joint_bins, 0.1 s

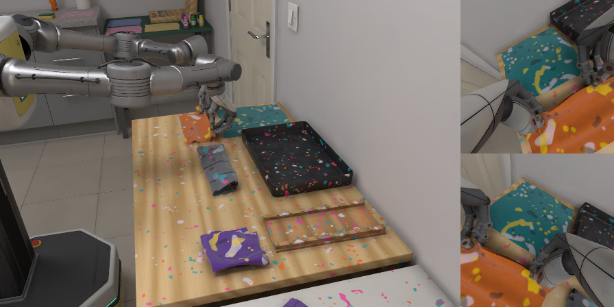R joints 80 35 -79 60 -91 68 -136, 704 -54 828, -44 14 -89, 90 2 -44, 0, tips 18 46 133, 25 57 135, 7 59 135, -11 54 131. L joints 64 37 -58 90 66 -84 65, 690 96 830, -43 -16 -89, -90 -1 44, 0, tips 18 -44 134, 25 -61 135, 6 -60 135, -11 -55 131. Torso joints 635. Base. Camera 528 -1284 1427, 16 86 -49, 98 -20 -4

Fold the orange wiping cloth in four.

128 128 128 127 128 128 128 15 128 124 128 128 131 129 128 130 128 128 130 128 128 128 128 128 128 128 128 13 128 132 129 128 125 128 128 126 128 128 126 128 128 128 128 128
